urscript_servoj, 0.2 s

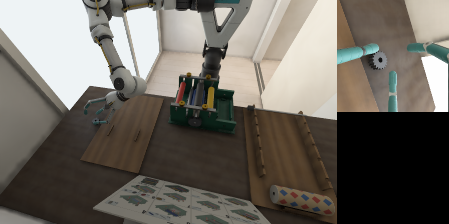R joints 101 57 -126 100 -142 89 6, 562 -545 53, 29 -78 -56, -71 -57 41, 57, tips 0 -35 200, 30 17 200, -30 17 199. Torso joints 320. Base. Camera 922 -52 644, -61 -18 -77, -24 97 -4
servoj([1.7702, 0.9938, -2.2039, 1.7436, -2.4713, 1.5555, 0.1061])
rq_move(173)
set_thumb([0.000, -0.035, 0.200])
set_index([0.030, 0.017, 0.200])
set_middle([-0.030, 0.017, 0.199])
set_torso([0.320])
set_base([0.000, 0.000, 0.0000])

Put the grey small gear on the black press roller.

servoj([1.7630, 0.9925, -2.2050, 1.7377, -2.4742, 1.5477, 0.1089])
set_middle([-0.030, 0.017, 0.200])
